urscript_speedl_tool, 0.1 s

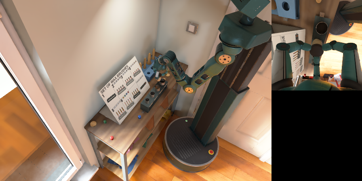R 179 1052 1015, 2 100 0, 60 -1 -80, 32, tips 0 -25 135, 21 12 135, -20 12 135. Base. Camera 1233, 1 77 64, 100 -1 0

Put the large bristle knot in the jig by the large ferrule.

speedl(in_tool([-0.069, 0.053, 0.010, 0.05, -0.06, -0.38]), a=5)
rq_move(225)
set_thumb([0.000, 0.000, 0.000])
set_index([0.000, 0.000, 0.000])
set_middle([0.000, 0.000, 0.000])
set_base([0.000, 0.000, 0.00])
